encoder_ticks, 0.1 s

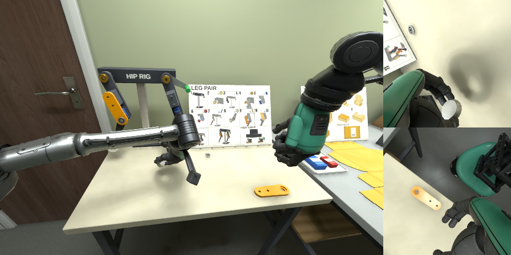R joints 142 75 -100 119 105 -100 -133, 473 -301 203, 72 0 -69, -69 3 -72, 46, tips 15 16 125, 24 77 125, 6 77 125, -10 40 66, -21 39 60. L joints 108 13 -94 89 55 -89 0, 592 14 62, 32 72 -61, -54 67 51, 25, tips 15 -25 124, 24 -65 125, 5 -65 125, -10 -43 56, -22 -42 51. Torso joints 143. Base. Camera 212 -16 405, 86 -16 -48, -16 -99 4
3660,2897,912,3401,3243,906,531,46,15,16,125,24,77,125,6,77,125,-10,40,66,-21,39,60,3279,2193,978,3058,2679,1038,2053,25,15,-25,124,24,-65,125,5,-65,125,-10,-43,56,-22,-42,51,143,0,0,2048

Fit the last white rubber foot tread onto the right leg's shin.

3659,2896,911,3401,3242,907,532,46,15,16,125,24,78,125,6,77,125,-10,40,66,-22,39,59,3220,2253,985,3156,2518,1103,1850,11,16,-44,118,23,-57,123,5,-56,121,-11,-42,56,-21,-42,51,144,0,0,2048
